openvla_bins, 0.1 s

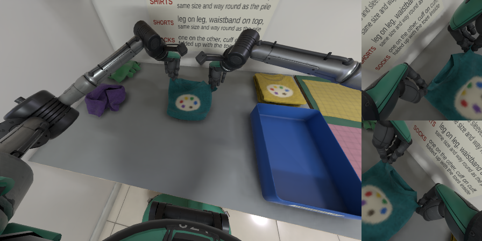R 137 -155 524, 3 57 82, -11 -82 57, 0, tips 16 37 125, 21 52 126, 4 49 126, -12 47 122, -28 49 109. L -27 -201 550, 4 57 82, -44 75 -50, 0, tips 15 -34 124, 21 -46 124, 7 -45 124, -13 -47 121, -27 -49 109. Base. Head 9 43. Camera 431, -3 -57 -82

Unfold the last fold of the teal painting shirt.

127 131 125 128 127 126 0 128 128 128 128 128 128 128 128 128 128 128 128 128 128 128 127 131 125 128 129 129 0 128 128 128 128 128 128 128 128 128 128 128 128 128 128 128 128 128 128 128 128
